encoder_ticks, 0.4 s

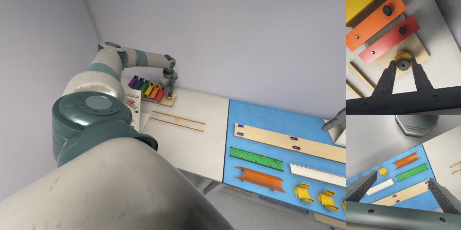R joints 112 31 -89 112 -68 95 -99, 511 -107 1268, 0 0 -100, 0 100 0, 128. L joints 58 68 -84 69 87 -64 -81, 542 647 838, 0 0 -100, 99 13 0, 37. Torso joints 832. Base. Head 51 52. Camera 103 60 1549, 38 47 -80, 78 -63 0
3318,2406,1039,3318,1272,3125,925,128,2713,2818,1090,2838,3039,1321,1128,37,832,0,0,2048,2627,2645

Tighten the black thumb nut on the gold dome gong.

3317,2406,1039,3319,1270,3124,926,128,2709,2818,1095,2838,3039,1323,1820,37,833,0,0,2048,2627,2645
